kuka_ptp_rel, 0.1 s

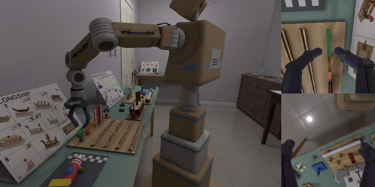R joints 145 52 -131 127 -75 27 67, 307 -350 314, 0 0 -100, 0 100 0, 126, tips 0 -74 146, 0 74 147. L joints 95 73 -124 79 -60 6 -53, 312 578 88, 0 0 -100, 87 49 0, 23, tips 0 20 146, 0 -19 147. Torso joints 532. Base. Camera -333 921 423, 60 -76 -25, -78 -63 2

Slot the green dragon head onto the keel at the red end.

L: PTP_REL {A1 -0.53, A2 -0.29, A3 -0.03, A4 -0.33, A5 0.52, A6 0.12, A7 0.06}
L: GRIP(22.6)
